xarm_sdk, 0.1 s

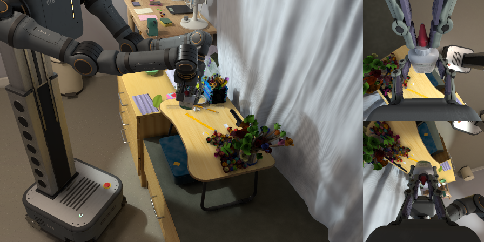R 613 71 375, -16 48 -86, -97 -23 5, 20. L 601 109 314, 5 -50 -86, -98 -21 6, 59. Camera 1003 -860 1049, -31 71 -63, 90 44 6
right.set_servo_cartesian([612.5, 70.6, 375.1, 176.8, 30.1, -78.4])
right.set_gripper_position(157)
left.set_servo_cartesian([600.7, 108.5, 313.7, 175.8, -30.2, -75.7])
left.set_gripper_position(471)

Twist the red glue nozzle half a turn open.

right.set_servo_cartesian([612.3, 70.5, 375.0, 176.7, 30.1, -78.4])
right.set_gripper_position(271)
left.set_servo_cartesian([600.5, 108.9, 313.8, 175.5, -30.2, -75.4])
left.set_gripper_position(394)
